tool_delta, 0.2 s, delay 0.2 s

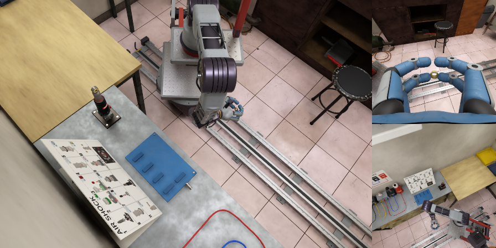R 326 1165 656, 77 42 48, 53 -1 -85, 4, tips 18 -12 129, 18 8 127, -18 15 130, -18 -15 131. Base. Camera 1907, 5 90 43, 100 -6 0

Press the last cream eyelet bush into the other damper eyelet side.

R575505427484504507499t500500500i500499500m500494497r500507497 B500500500
